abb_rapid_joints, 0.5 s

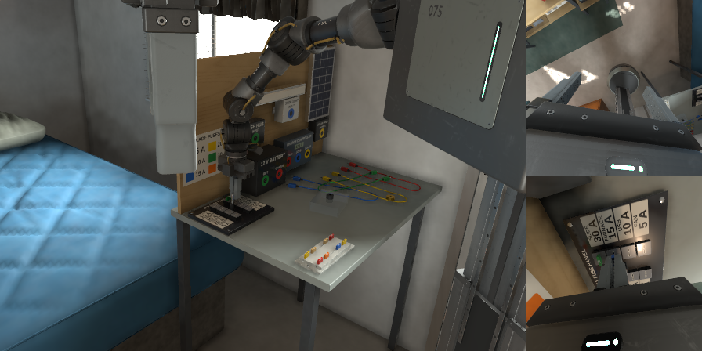R joints 57 72 -114 70 -34 7 57, 314 -669 852, 0 0 -100, -60 80 0, 4. L joints 137 23 -133 84 -74 44 141, 565 290 1370, 0 0 -100, 0 -100 0, 110. Torso joints 927. Base. Camera 581 582 1453, -25 -89 -38, -97 25 5
T_ROB_R: MoveAbsJ [56.7,72.4,-113.6,69.7,-34.3,7.5,56.8], vmax, fine, tool0;
T_ROB_R: g_MoveTo 3.6;
T_ROB_L: MoveAbsJ [136.8,23.0,-133.5,84.3,-74.2,44.0,140.8], vmax, fine, tool0;
T_ROB_L: g_MoveTo 110.0;
Set_torso [927.4];
Set_base [0.0,0.0,0.0];

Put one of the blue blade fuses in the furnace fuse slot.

T_ROB_R: MoveAbsJ [55.8,71.8,-113.6,68.9,-33.4,7.6,57.0], vmax, fine, tool0;
T_ROB_R: g_MoveTo 0.0;
